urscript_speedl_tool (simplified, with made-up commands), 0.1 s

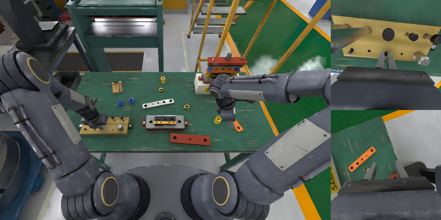R 310 559 317, 49 86 -13, -26 0 -97, 52. L -360 715 357, 0 100 0, 100 0 0, 8. Base. Head 0 56. Camera 764, 0 83 56, 100 0 0

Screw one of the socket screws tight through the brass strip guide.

right: speedl(in_tool([0.000, 0.000, 0.000, 0.00, 0.00, 0.00]), a=5)
right: rq_move(135)
left: speedl(in_tool([0.002, -0.002, -0.082, 0.00, 0.00, 0.00]), a=5)
left: rq_move(255)
set_base([0.000, 0.000, 0.00])
set_head([0.00, 0.00])
